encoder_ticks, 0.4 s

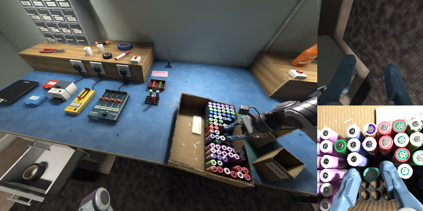R joints 142 45 40 75 66 -66 40, 427 -289 531, 4 57 -82, 100 -8 0, 26. L joints 45 9 34 109 25 105 81, 134 121 102, 69 1 -72, -72 -1 -69, 36. Torso joints 205. Base. Head 0 50. Camera 237 0 932, 64 0 -77, 0 -100 0
3663,2558,2500,2904,2794,1296,2499,26,2557,2151,2433,3294,2336,3247,2970,36,205,0,0,2048,2048,2616

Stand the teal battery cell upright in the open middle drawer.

3639,2588,2520,2932,2775,1335,2513,26,2557,2151,2433,3293,2336,3247,2971,36,205,0,0,2048,2049,2616
